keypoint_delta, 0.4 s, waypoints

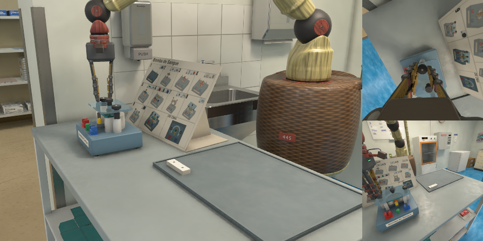R -272 241 1165, 0 100 0, 97 0 24, 27. Camera 401, 0 28 96, 100 0 0

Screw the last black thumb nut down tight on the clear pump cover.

R500500499514501531487501471
